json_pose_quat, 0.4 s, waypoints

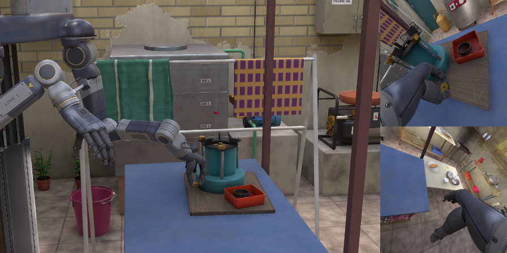R 463 -204 331, 0 0 -100, 100 0 0, 96, tips 15 -12 123, 21 106 124, 4 106 125, -13 107 122, -28 104 102. L 488 316 84, 0 0 -100, -33 -94 0, 17, tips 16 -30 124, 24 -61 125, 6 -64 125, -10 -43 56, -22 -42 51. Base. Camera 1268 -1162 735, -46 85 -26, 88 48 -1
{"right": {"position": [0.463, -0.204, 0.331], "rotation": [0.001, -0.707, -0.707, 0.001], "gripper": 0.096, "thumb": [0.015, -0.012, 0.123], "index": [0.021, 0.106, 0.124], "middle": [0.004, 0.106, 0.125], "ring": [-0.013, 0.107, 0.122], "little": [-0.028, 0.104, 0.102]}, "left": {"position": [0.488, 0.316, 0.084], "rotation": [0.000, -0.986, 0.168, 0.001], "gripper": 0.017, "thumb": [0.016, -0.030, 0.124], "index": [0.024, -0.061, 0.125], "middle": [0.006, -0.064, 0.125], "ring": [-0.010, -0.043, 0.056], "little": [-0.022, -0.042, 0.051]}, "base": [0.000, 0.000, 0.000]}

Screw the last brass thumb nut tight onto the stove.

{"right": {"rotation": [0.001, -0.707, -0.707, 0.000]}, "left": {"position": [0.490, 0.323, 0.179], "rotation": [0.001, -0.987, 0.161, 0.001], "gripper": 0.002, "thumb": [0.017, -0.043, 0.121], "index": [0.023, -0.057, 0.124], "middle": [0.006, -0.057, 0.123], "ring": [-0.011, -0.043, 0.056], "little": [-0.021, -0.042, 0.051]}}
